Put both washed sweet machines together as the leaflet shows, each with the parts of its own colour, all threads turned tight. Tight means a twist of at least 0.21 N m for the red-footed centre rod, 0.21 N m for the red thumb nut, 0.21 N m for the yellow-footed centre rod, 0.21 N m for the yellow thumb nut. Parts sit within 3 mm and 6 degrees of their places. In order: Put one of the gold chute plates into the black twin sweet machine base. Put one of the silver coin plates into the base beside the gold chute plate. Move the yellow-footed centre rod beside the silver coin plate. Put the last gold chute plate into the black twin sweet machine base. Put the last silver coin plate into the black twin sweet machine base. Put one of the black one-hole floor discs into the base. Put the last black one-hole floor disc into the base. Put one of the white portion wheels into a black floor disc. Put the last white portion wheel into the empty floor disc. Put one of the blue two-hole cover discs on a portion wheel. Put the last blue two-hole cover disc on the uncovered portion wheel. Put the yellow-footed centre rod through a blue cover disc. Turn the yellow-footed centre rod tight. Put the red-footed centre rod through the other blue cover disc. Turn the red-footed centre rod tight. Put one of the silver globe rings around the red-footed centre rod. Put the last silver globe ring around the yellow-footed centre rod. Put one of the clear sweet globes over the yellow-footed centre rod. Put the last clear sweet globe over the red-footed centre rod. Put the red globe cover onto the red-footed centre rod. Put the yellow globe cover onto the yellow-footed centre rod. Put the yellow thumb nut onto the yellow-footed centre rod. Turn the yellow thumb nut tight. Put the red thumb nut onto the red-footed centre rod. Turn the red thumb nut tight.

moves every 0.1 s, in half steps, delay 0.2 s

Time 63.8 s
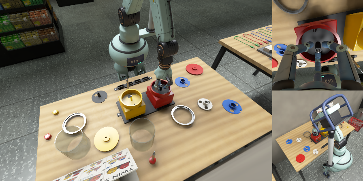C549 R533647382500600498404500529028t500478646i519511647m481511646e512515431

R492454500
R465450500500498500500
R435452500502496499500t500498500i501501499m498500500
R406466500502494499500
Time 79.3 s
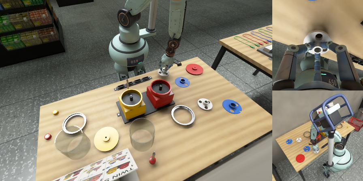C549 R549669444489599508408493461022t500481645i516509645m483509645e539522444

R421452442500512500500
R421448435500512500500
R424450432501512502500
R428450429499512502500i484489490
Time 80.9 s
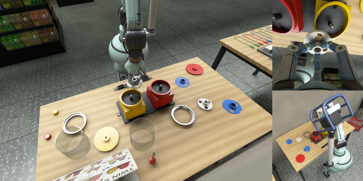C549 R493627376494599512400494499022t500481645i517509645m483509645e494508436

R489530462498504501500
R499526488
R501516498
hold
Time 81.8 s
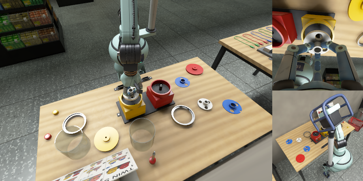C549 R489633363494599512400493504022t500481645i517509645m483509645e492517424

R500520500495494497500
R500522500497496497500
R500520500
R500514500
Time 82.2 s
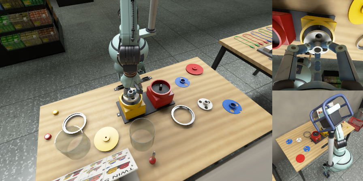C549 R489636363495600508400495500022t500481645i517509645m483509645e492517424

R501510502
Rm515491492
hold
hold
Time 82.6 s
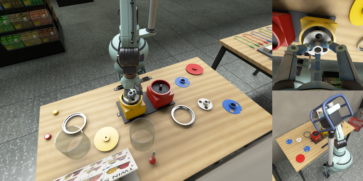C549 R489638363496600508400496500021t500481645i517509645m484509644e492518423

R499502502
R499494502
R501490502
R500486500
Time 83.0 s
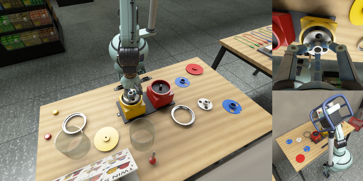C549 R489638363496600508400496500022t500481645i517509645m484509645e492518423

hold
R499496498
hold
hold
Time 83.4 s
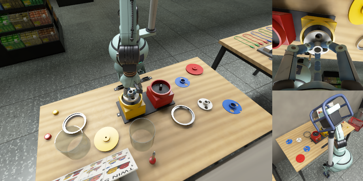C549 R489636363496600508400496500022t500481645i517509645m484509645e492517424

hold
R501500502498500499500
R501500502495500497500
R501504502
R501512502
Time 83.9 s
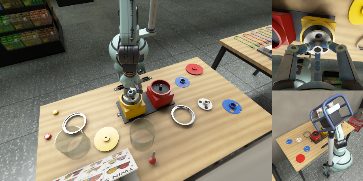C549 R489636363496600508400496500022t500481645i517509645m484509645e491517424

R500516500
R500512500
R500506500498500501500
hold
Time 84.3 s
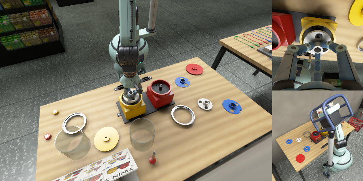C549 R489638363497600506400497500022t500481645i517509645m484509645e491517424

Rt500514493i483490490m515491492
R500500500
hold
hold
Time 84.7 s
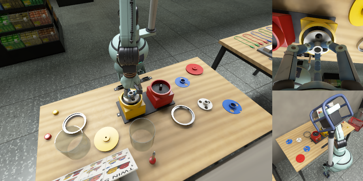C549 R489639363497600505400497500022t500481645i517509645m484509645e491517424

R500508500
R500518500
R500528500
R499532502501500498500
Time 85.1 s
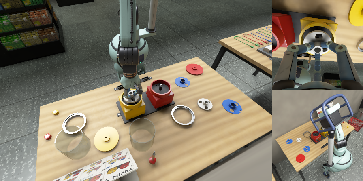C549 R489639363497600505400497500022t500481645i517509645m484509645e491518424

R499526502
R501518502500500500500t500511495i487492493m511493494
R500508500t500504498i495497498m504497498
R500502500t500499500i501500500m499500500
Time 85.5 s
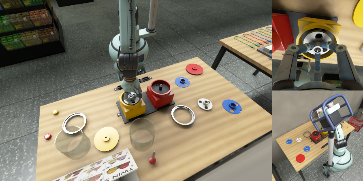C549 R489646363498600506400498500022t500481645i517509645m484509645e491521420

Rt500497500i503501500m498502500
Rt500496500i504502500m497502500
hold
Rm498501500
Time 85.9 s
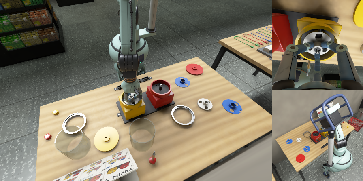C549 R489647363497600505400497500026t500479646i518510646m482510645e491521420

Rt500498501i502502501m498502501
Rt500498501m497502501
Rt500498501i502502501
Rt500498500
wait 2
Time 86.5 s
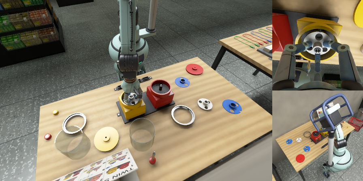C549 R489647363497600505400497500037t500474646i523513647m477513646e491521420

R500490500
R500478500
R502464499
R509454502
R536450502
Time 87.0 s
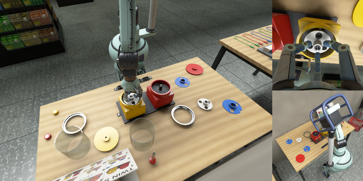C549 R489644363497600505400497500037t500473646i523513647m477513646e491520421

R568452503t500499500i502501500m498501500
R595468506499498498500
R612484507t500499500i501501500
R617496508499498498500
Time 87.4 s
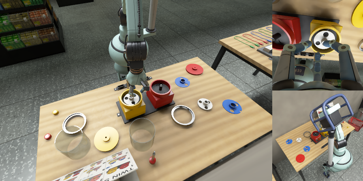C549 R500633364497600505400497499039t500473646i524514647m476514646e494515427

R619504507498498499500
R618510506
R616514506499498498500
R618518506499498498500
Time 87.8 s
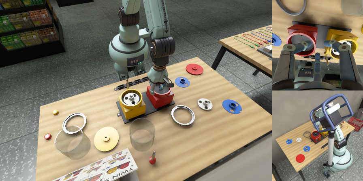C549 R525633366498600503400498498041t500472646i525514647m475514646e505516428

R617520508498498499500
R617522508497498497500
R617522508
R614524507
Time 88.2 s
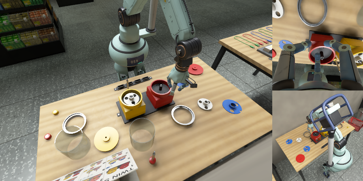C549 R548636367498600503400498497041t500472646i525514647m475514646e517521427

R616528506498498499500
R616534506
R610538506497498497500
R608546506
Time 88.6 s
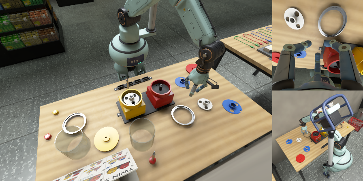C549 R577642369498600501400498496041t500472646i525514647m475514646e530531425

R599554505
R578562503
R552560502498498499500
R525546501
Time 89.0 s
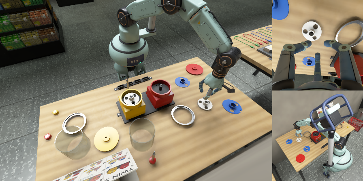C549 R600653370499600501400499495041t500472646i525514647m475514646e544548424

R508530500
R502514499
R500506500499500498500
hold
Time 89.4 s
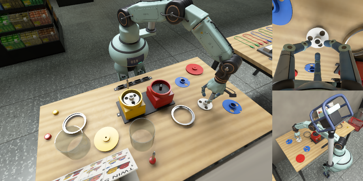C549 R605662371499600500400499494041t500472646i525514647m475514646e549559424

hold
hold
R499508498
R501520498
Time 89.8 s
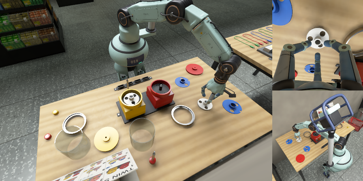C549 R605662371500600500400500494041t500472646i525514647m475514646e549559424

R502534499
R500542500
R500538500
R499526498
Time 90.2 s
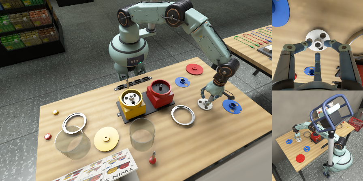C549 R605667370500600500400500494041t500472646i525514647m475514646e550562423

R500512500
hold
hold
Rt500505500i495497500m505497500
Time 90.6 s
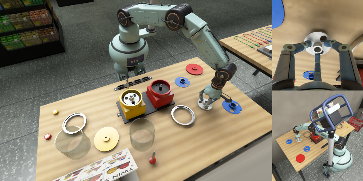C549 R605672370500600500400500494041t500472646i525514647m475514646e550566422

Rt500511500i490494500m510494500
Rt500511500i490494500m510494500
Rt500503499i496497498m504498498
Rt500506497i490494495m509495495
Rt500513493i483490490m517491490
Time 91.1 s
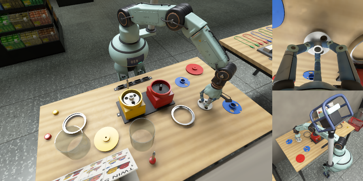C549 R605672370500600500400500494025t500480647i518510647m482510647e550566422

Rt500515493i481489489m519489490
Rt500512494i485491491m515491492
hold
hold
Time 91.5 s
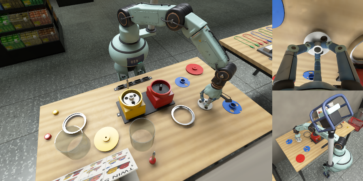C549 R605672370500600500400500494022t500481646i516509646m483509645e550566422

R500488500i485492492m515492492
R498474501
R488452501500498500500
R474432503500496500500
